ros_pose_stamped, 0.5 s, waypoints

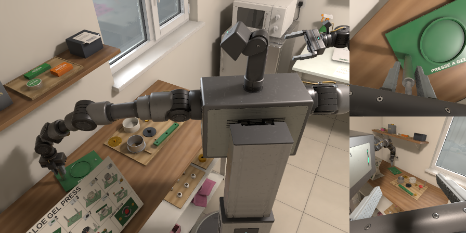R 374 -234 556, -4 99 -15, 92 10 38, 110. L 98 889 79, 0 0 -100, 10 -99 0, 30. Base. Camera -723 218 1156, 74 6 -66, 2 -100 -7
right_pose: {position: {x: 0.3741, y: -0.2345, z: 0.5563}, orientation: {x: -0.409, y: -0.639, z: -0.534, w: 0.373}}
right_gripper: {position: 0.1100}
left_pose: {position: {x: 0.0979, y: 0.8891, z: 0.0786}, orientation: {x: 0.999, y: 0.052, z: 0.000, w: 0.000}}
left_gripper: {position: 0.0305}
base: {forward: 0.0000, left: 0.0000, turn_left: 0.000}

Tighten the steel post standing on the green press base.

right_pose: {position: {x: 0.3745, y: -0.2353, z: 0.5564}, orientation: {x: -0.409, y: -0.639, z: -0.534, w: 0.373}}
left_pose: {position: {x: 0.0988, y: 0.8886, z: 0.0779}, orientation: {x: 0.804, y: 0.595, z: 0.000, w: 0.001}}
base: {forward: 0.0005, left: 0.0000, turn_left: 0.000}
